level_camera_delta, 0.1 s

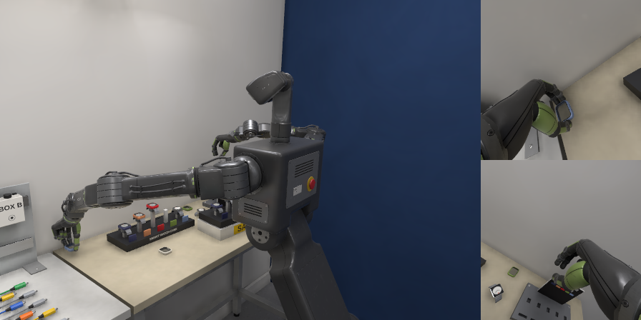R -93 369 1648, -30 93 22, -74 -37 56, 16, tips 15 31 125, 24 62 125, 6 62 125, -10 40 66, -22 39 59. L -599 624 1198, 0 100 0, 79 0 -62, 40, tips 15 -17 124, 24 -73 125, 6 -73 125, -9 -41 57, -21 -40 52. Base. Camera 657, 1 23 97, 100 -3 0

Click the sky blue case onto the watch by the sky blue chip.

R501501500500500500501t500500500i500500500m500500500r500500500l500500500 L506462499500501500485t501485497i499507498m500508498r499499499l500500500 B500500500
